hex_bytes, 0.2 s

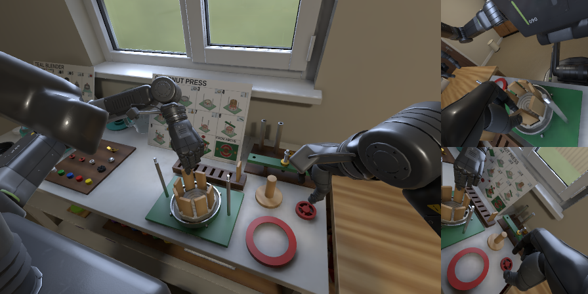R 165 330 262, 0 100 0, -10 0 100, 21, tips 15 22 124, 15 72 125, 6 43 74, -10 40 66, -21 39 60. L -114 418 410, 1 100 -3, -48 3 87, 0, tips 15 -38 125, 16 -57 126, 7 -44 67, -10 -41 59, -21 -41 54. Base. Camera 1288, -2 64 77, 100 4 0

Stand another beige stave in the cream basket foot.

800800800800800800C6B8008008008008008008008008008008008008008008008027FB83D800800800FFF800800800800800800800800800800800800800800800800800800
